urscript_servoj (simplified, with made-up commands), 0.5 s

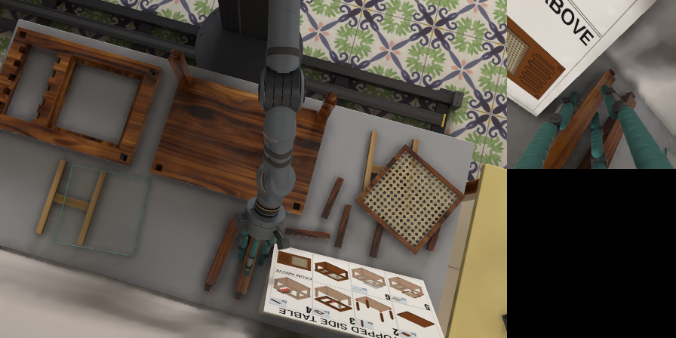R joints -57 43 91 55 -136 17 -131, 789 235 29, 71 -2 -71, 71 -1 71, 50. Torso joints 791. Base. Camera 735 231 1350, -15 -4 -99, -28 96 0
servoj([-0.9904, 0.7457, 1.5805, 0.9634, -2.3704, 0.2918, -2.2857])
rq_move(154)
set_torso([0.791])
set_base([0.000, 0.000, 0.0000])

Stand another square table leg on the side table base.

servoj([-0.9897, 0.7450, 1.5806, 0.9621, -2.3703, 0.2910, -2.2855])
rq_move(237)
